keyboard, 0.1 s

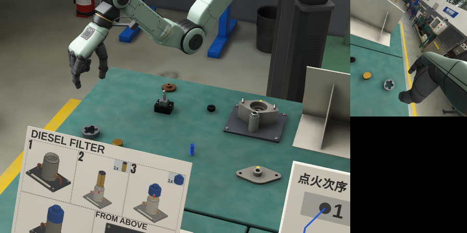R -239 913 1521, 0 100 0, -74 -1 -67, 45, tips 19 12 149, 20 100 150, 8 53 89, -13 48 80. Base. Camera 1099, 1 57 82, 100 -2 0

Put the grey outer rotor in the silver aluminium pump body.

> d13 s10 q1 B 4 0 -0.9
